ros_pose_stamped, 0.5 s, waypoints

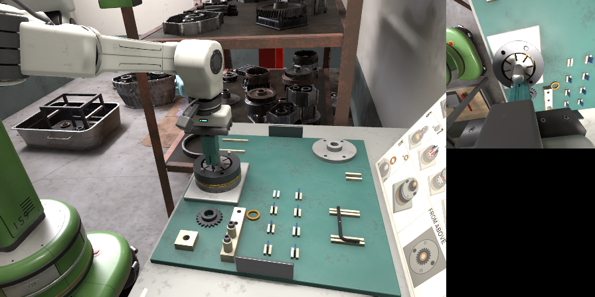R 689 -51 106, 0 0 -100, 100 -3 0, 2. Base. Camera 877 -651 507, -22 83 -52, 97 21 -8
pose: {position: {x: 0.6894, y: -0.0512, z: 0.1059}, orientation: {x: -0.718, y: -0.696, z: 0.000, w: 0.002}}
gripper: {position: 0.0018}
base: {forward: 0.0000, left: 0.0000, turn_left: 0.000}

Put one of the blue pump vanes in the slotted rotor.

pose: {position: {x: 0.6898, y: -0.0515, z: 0.1013}, orientation: {x: -0.717, y: -0.697, z: 0.000, w: 0.001}}
gripper: {position: 0.0000}
base: {forward: 0.0003, left: -0.0002, turn_left: 0.000}
